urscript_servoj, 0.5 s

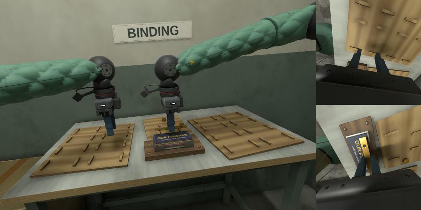R joints 119 35 -112 117 -72 76 0, 652 -64 85, 1 0 -100, 97 -26 1, 15. L joints 102 43 -93 110 100 -92 -38, 720 139 98, 0 0 -100, 97 -26 0, 40. Torso joints 451. Camera 201 147 331, 89 -33 -30, -37 -93 -7
servoj([2.0762, 0.6130, -1.9603, 2.0468, -1.2528, 1.3185, 0.0068]) # right
rq_move(220) # right
servoj([1.7810, 0.7491, -1.6152, 1.9203, 1.7419, -1.6101, -0.6631]) # left
rq_move(161) # left
set_torso([0.451])

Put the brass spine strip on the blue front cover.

servoj([2.0623, 0.6124, -1.9670, 2.0501, -1.2700, 1.3081, 0.0120]) # right
rq_move(231) # right
